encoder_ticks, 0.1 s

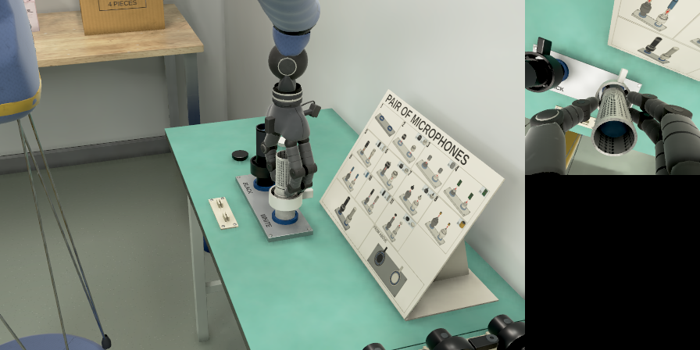R joints 101 52 -123 118 -65 -6 -128, 625 -320 908, 0 0 -100, 20 -98 0, 46, tips 0 -35 177, 15 34 178, -15 34 178. Torso joints 798. Base. Camera 138 -1417 1576, 32 82 -48, 93 -37 0
3195,2635,644,3396,1309,1985,593,46,0,-35,177,15,34,178,-15,34,178,798,0,0,2048

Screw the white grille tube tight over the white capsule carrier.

3221,2629,615,3402,1323,1995,350,47,0,-35,177,15,34,178,-15,34,178,795,0,0,2048
